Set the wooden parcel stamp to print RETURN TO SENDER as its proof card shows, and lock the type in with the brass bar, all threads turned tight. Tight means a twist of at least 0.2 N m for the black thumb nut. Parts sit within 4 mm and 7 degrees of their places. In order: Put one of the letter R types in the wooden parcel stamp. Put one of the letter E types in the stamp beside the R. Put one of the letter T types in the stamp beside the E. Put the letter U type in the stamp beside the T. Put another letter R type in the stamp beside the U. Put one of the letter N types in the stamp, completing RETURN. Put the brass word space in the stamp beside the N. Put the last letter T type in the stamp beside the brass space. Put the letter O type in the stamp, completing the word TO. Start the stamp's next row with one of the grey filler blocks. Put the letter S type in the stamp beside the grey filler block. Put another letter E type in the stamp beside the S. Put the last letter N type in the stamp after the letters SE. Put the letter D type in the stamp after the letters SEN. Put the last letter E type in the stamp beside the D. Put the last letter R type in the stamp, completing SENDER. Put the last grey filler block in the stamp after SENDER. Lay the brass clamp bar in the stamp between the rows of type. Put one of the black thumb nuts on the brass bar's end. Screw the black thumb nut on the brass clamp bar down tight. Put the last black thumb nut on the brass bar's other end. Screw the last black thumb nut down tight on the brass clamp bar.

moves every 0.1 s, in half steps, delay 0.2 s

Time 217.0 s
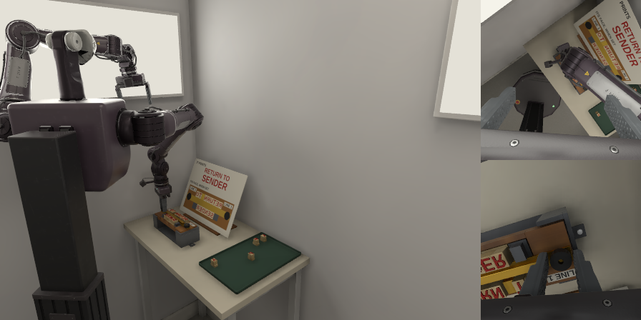C516 R405667599500600500446500584030e449547565 L387538591509599512599490503110e321474521

hold
hold
R499498498500508500491
R499498498500550500500
R499498498500594500500
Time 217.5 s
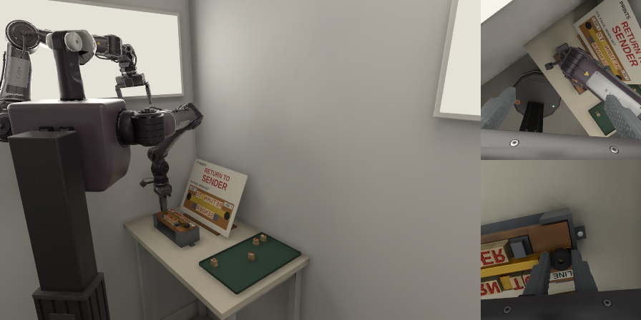C516 R405667599500600500445500583025e448547565 L387538591509599512599490503110e321474521

R499498498500612500500
R499498498500616500500
R499498498500616500500
R499498498500616500500
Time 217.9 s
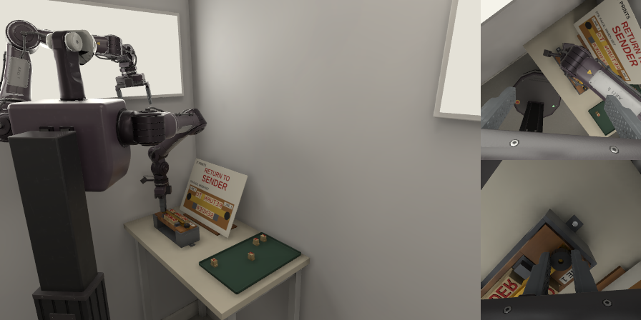C516 R405667599500600500510500599025e452552564 L387538591509599512599490503110e321474521

R499498498500616500500
R499500498500616500500
R499500498500618500500
R499500498500618500500
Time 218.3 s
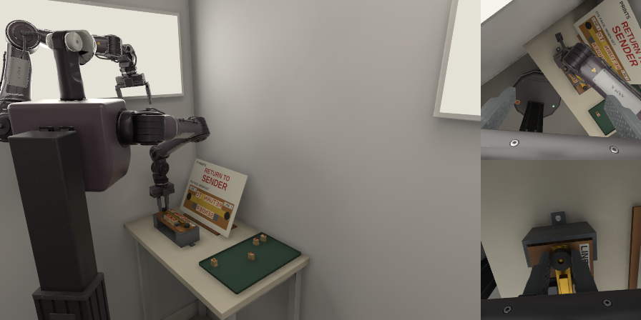C516 R405667599500600500584500555025e456559561 L387538591509599512599490503110e321474521

R499500498500616500500e499522494
R499500498500616500500
R499500498500616498500
R499500498500616500500
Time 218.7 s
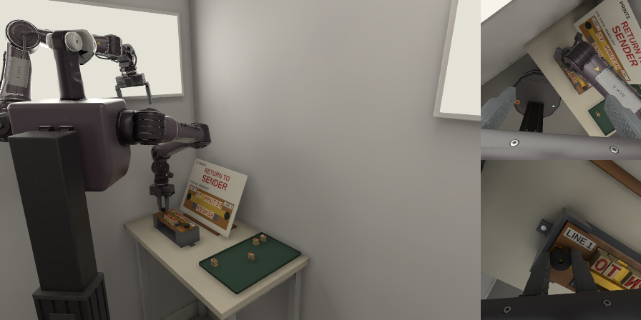C516 R405667599500600500595500468025e458565559 L387538591509599512599490503110e321474521

R499500498500616500500
R499500498500616500500
R497500497500616500500
R497500497500616500500e495512497
